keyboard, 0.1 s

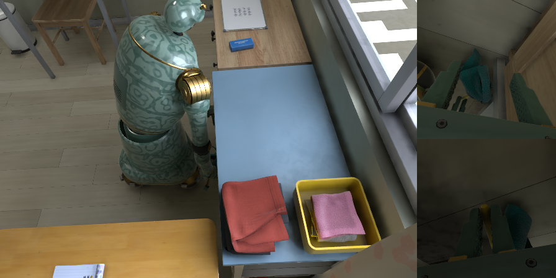R -56 1614 770, 13 95 27, -98 8 20, 12. L -91 1485 1090, 11 92 -36, 98 -4 20, 60. Base. Camera 1695, -5 83 55, 100 6 0

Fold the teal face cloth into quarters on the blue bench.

R> x12
